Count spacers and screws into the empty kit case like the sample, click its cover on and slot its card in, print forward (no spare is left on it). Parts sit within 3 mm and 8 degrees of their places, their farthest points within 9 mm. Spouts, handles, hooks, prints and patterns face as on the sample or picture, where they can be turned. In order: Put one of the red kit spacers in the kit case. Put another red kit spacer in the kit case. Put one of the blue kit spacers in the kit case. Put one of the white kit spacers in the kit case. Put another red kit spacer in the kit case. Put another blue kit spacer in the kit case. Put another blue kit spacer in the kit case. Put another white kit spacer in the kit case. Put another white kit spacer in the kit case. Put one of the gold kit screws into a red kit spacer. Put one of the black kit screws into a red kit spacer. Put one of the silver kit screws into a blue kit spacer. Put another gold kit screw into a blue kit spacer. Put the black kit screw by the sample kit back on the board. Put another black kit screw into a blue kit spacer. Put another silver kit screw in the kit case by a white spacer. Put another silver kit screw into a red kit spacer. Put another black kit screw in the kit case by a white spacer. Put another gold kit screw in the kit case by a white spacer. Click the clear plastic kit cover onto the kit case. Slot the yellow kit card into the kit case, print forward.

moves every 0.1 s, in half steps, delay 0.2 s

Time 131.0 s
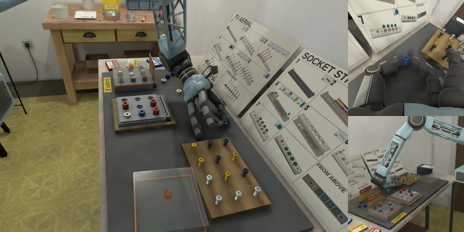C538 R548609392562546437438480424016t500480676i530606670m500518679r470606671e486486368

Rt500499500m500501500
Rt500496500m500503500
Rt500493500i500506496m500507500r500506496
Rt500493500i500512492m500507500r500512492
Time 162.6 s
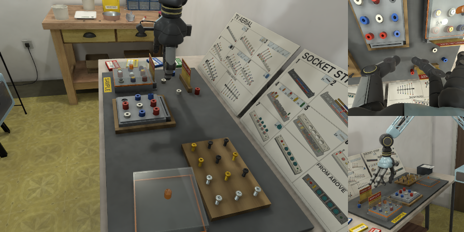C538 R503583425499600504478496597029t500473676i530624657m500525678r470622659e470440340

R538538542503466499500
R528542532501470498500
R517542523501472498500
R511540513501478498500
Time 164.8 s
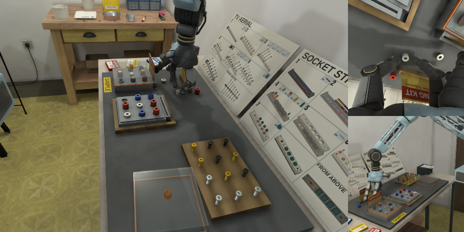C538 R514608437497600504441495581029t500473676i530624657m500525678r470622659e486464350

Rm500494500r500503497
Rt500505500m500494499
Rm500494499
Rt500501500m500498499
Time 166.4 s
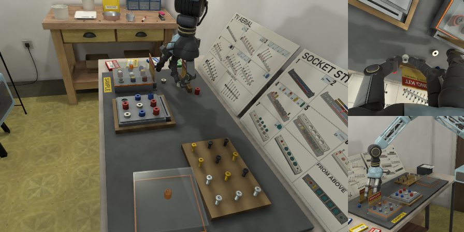C538 R514594436497600504441495581014t500479676i530604672m500516678r470605672e482455345

R441446462499478502500
R420472450499474502500i500496502r500498501
R412492445500472500500
R407500442499472502500
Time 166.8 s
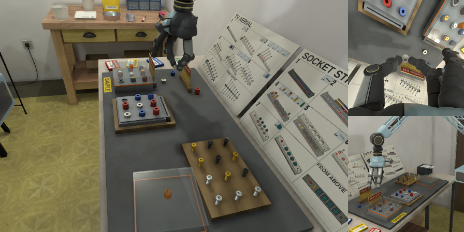C538 R505579431497600504433495574014t500479676i530597675m500516678r470600675e475443336

R407500442499472502500
R409500441499472502500
R408500443499472502500
R414508446499474502500
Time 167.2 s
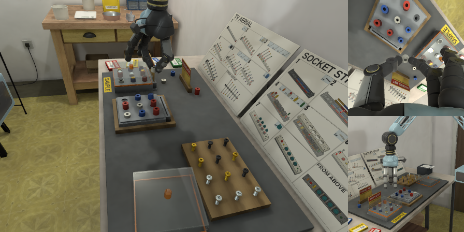C538 R485579418497600504419495558014t500479676i530595676m500516678r470599675e467433329

R422522451499476502500
R451544469499486502500
R479562488
R497562498499498502500
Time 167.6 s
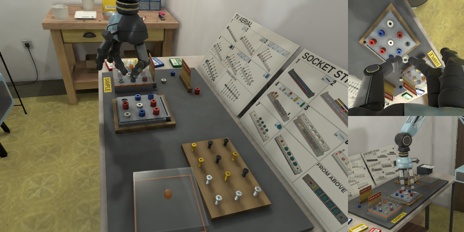C538 R467582407496600503409495542014t500479676i530595676m500516678r470600675e462429327

R500550500
R498534499
R500526500
R500516500
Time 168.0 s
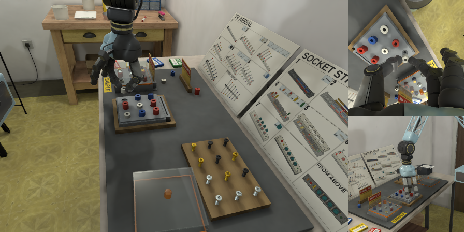C538 R466594406495600502409495540014t500479676i530595676m500516678r470600675e467435333

R501510498
hold
hold
hold
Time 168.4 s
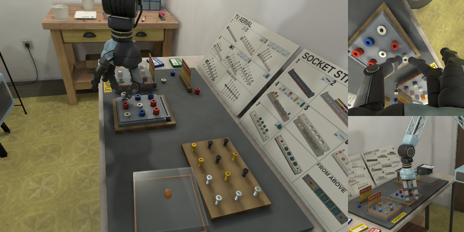C538 R466598406495600502409495541014t500479676i530595676m500516678r470600675e468436335

hold
hold
R500506500t500507498m500493498r500499500
R499512502
R499512502
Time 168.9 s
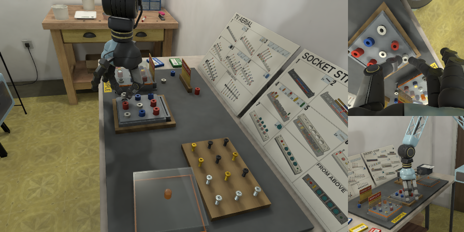C538 R466598406495600502409495541014t500479676i530595676m500516678r470599675e468436335

R500508500t500505498m500491497r500498501
hold
hold
hold
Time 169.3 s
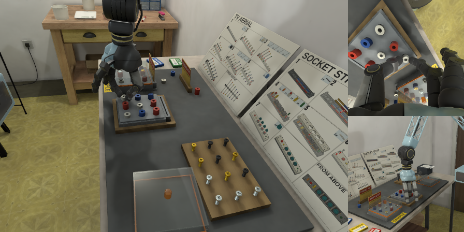C538 R466600406495600502409495540014t500480676i530595676m500517678r470597676e468437336

R502500501
hold
R501502498
R501502498
R500502500
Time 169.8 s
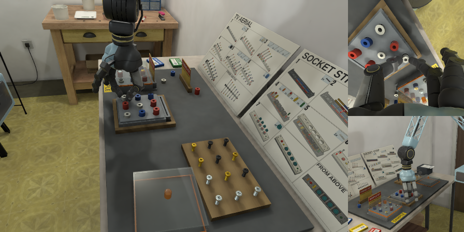C538 R466600407495600502409495540014t500480676i530595676m500517678r470597676e468438337

R500504500t500504499m500494498r500499500
Rt500501499m500498499
R500502500t500499500m500501500r500501500
Rr500501500
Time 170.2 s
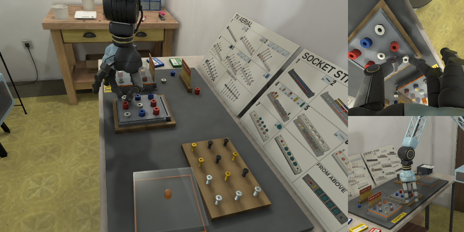C538 R466601406495600502409495540015t500479676i530595676m500517679r470595676e469438337

Rt500499500m500501500
Rt500499500
Rt500496500m500503500
Rt500495500i500510495m500506500r500509495
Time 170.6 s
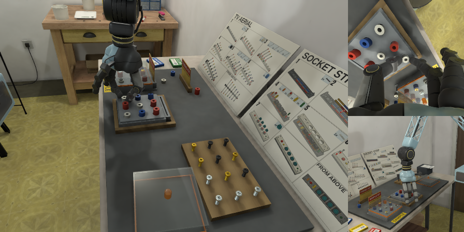C538 R466601407495600502409495540017t500478676i530595676m500518679r470597676e469438337

Rt500494500i500517491r500516491
Rt500495500i500519489m500503499r500520487
Rt500496500i500516489r500517487
Ri500512491r500512490
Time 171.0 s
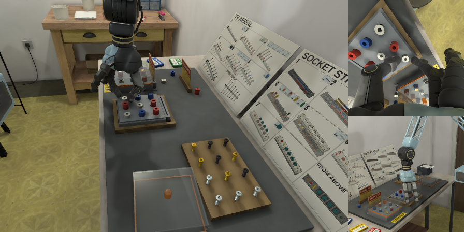C538 R466601407495600502409495540027t500473676i530610669m500524678r470611668e469438337

Ri500510492r500508493
Rr500505496
Rt500499501i500503497
hold
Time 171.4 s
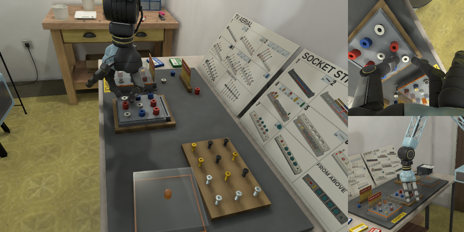C538 R466601407495600502409495541029t500471675i530623659m500524678r470623658e469438337

R501494498t500502500
R501482498500502500500m500497499r500499501
R500466500501508498500t500505499i500500499m500492498r500494505
R498452499501518498500t500505499i500495504m500491498r500493506
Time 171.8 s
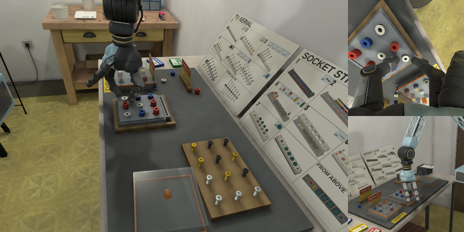C538 R466599406495600502409495541028t500472676i530621661m500523678r470624657e468437336

R498446499503528499500t500501500i500505496m500502501r500501499
R503448499504534498500m500506502
R503452499504536498500i500510491r500505496
R502454501504536498500i500505496
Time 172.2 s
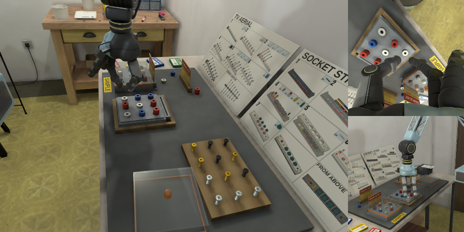C538 R466588406498600505419495558022t500475675i530620661m500520677r470622659e460429331

R503454502505536496500i500504496
R506452501503536495500i500503497m500501500
R508452502502538497500i500501499
R510454503502538497500
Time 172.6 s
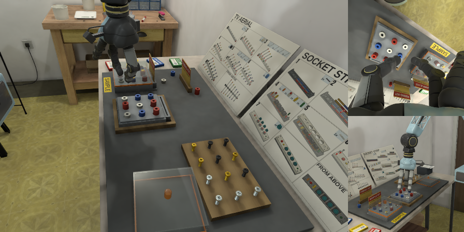C538 R467578407503600508437495578026t500474676i530624657m500523678r470625657e449422326

R513456505502536497500
R517458507503536495500
R526464508501536494500
R532470509500536496500
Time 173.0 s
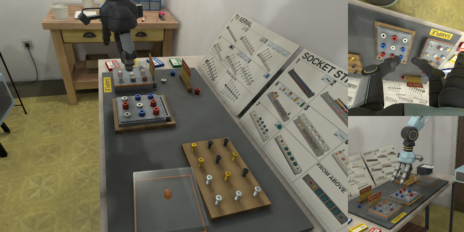C538 R470568408508599509462495592026t500474676i530625657m500524678r470625657e441418324

R536484514500536496500
R540502514501536494500
R536518514500536493500
R530530512499538495500
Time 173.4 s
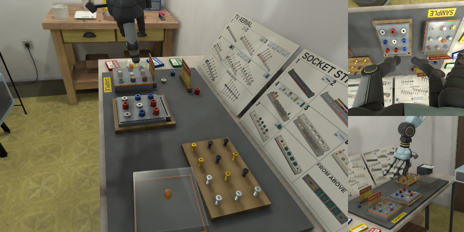C538 R478565411514599507489495599026t500474676i530625657m500524678r470625657e438418327

R525538509499538495500
R517544507500536493500
R510544506500536493500
R509544505500536493500
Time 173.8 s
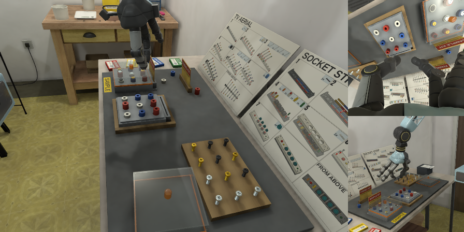C538 R484573413519598501518496598026t500474676i530625657m500524678r470625657e440422337

R508548502499536495500
R505548503499536495500
R503544502499532495500
R501538503498528496500
